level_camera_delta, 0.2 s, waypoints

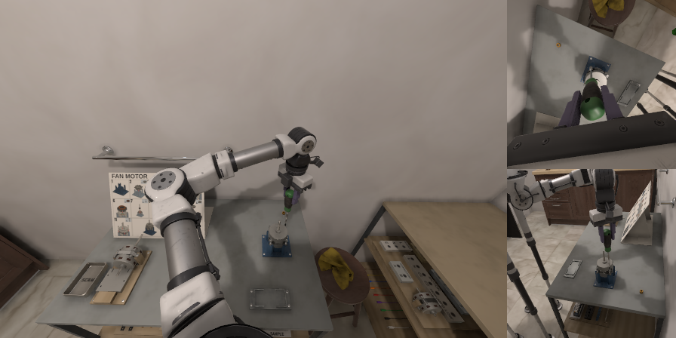R 134 440 436, 0 100 0, 55 0 -84, 33. Base. Camera 713, 0 58 81, 100 0 0

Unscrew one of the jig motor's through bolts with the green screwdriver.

R499501499500500500491 B500500500
